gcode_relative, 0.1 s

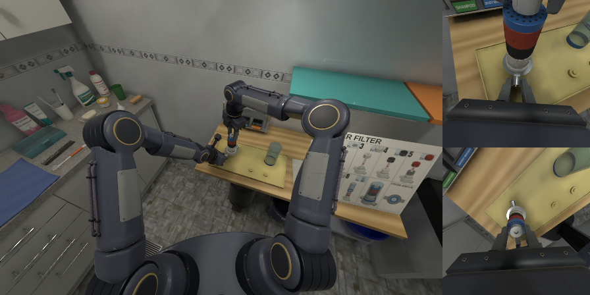R 567 -127 149, 0 0 -100, -90 -44 0, 35. L 536 -85 27, 41 -55 -73, -80 -60 0, 21. Base. Camera 51 -10 679, 64 -8 -76, -12 -99 0

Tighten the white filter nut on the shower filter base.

T1 G91 G1 X-0.6 Y0.0 Z-0.6 A0.0 B0.0 C11.4 S35.2
T2 G91 G1 X0.0 Y0.0 Z0.0 A0.0 B0.0 C0.0 S0.0
